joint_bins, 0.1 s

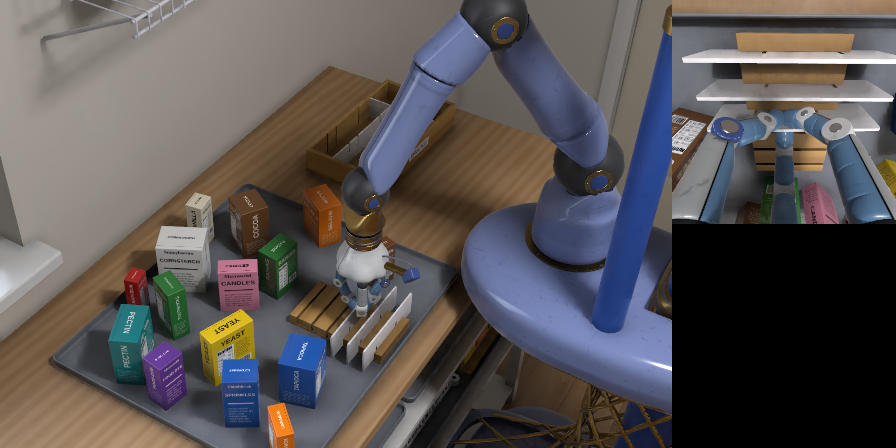R joints -39 28 7 124 -7 28 -9, 322 268 53, 0 0 -100, 49 87 0, 0, tips 0 -7 146, 6 3 146, -9 6 147. Torso joints 574. Base. Camera -265 1335 1273, 39 -65 -65, -85 -52 1

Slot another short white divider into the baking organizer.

129 124 129 127 129 132 127 0 128 128 128 128 128 128 128 128 128 128 128 128 128
